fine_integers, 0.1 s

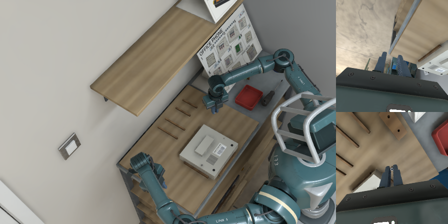R 509 -147 97, 1 -1 -100, -50 -86 0, 9. L 462 336 148, -34 -6 -94, 16 -99 0, 30. Base. Camera -26 770 1639, 38 -42 -82, -81 -59 -8
50945,-14720,9735,30275,-8155,178,859,46151,33572,14820,30524,2469,-5352,3006,0,0,0

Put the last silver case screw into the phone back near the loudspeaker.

47744,-12140,9657,31187,-3592,144,536,46147,33582,14814,30525,2469,-5342,3006,-4,-4,-1
